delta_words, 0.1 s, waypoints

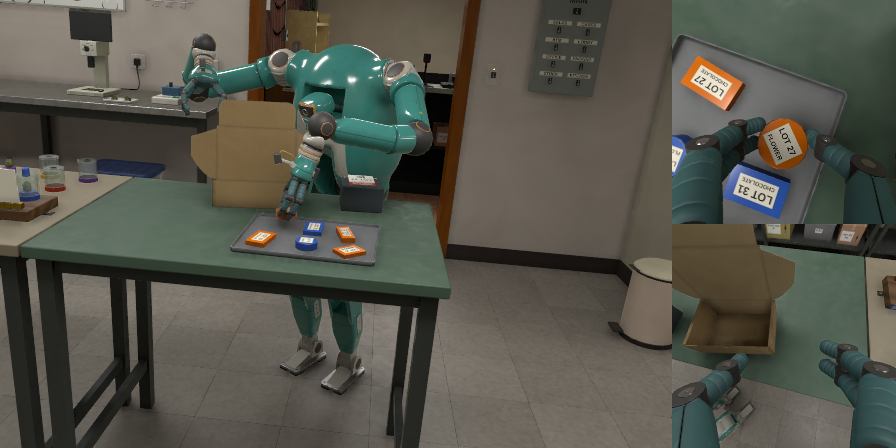R -380 275 1818, 12 76 -63, -98 0 -19, 78, tips 0 -48 145, 12 47 147, -12 47 147. L -101 465 1474, -36 93 -12, -20 5 98, 44, tips 0 31 145, 12 -28 146, -12 -33 146. Base. Camera 1334, 2 32 95, 100 -7 0

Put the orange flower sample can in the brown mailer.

R right 1 tipaway 0 open 1t500500500i500500500m500500500 L right 60 up 25 away 51 tipnear 1 tipright 1 close 14t500488498i500506499m500513498 B500500500
